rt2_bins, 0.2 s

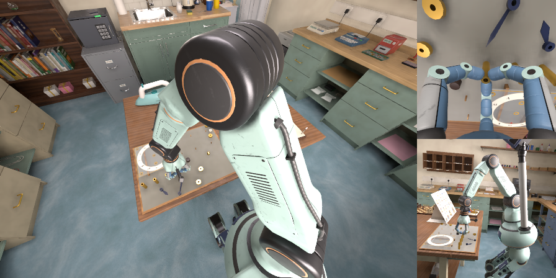R 335 208 44, 0 0 -100, 44 90 0, 9, tips 0 -13 132, 10 6 132, -12 6 132. Base. Head -24 55. Camera 41 181 679, 52 -23 -82, -41 -91 0

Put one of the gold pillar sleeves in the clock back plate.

0 128 128 138 128 128 128 255 128 128 128 128 128 128 128 128 128 128 128 128 128 128
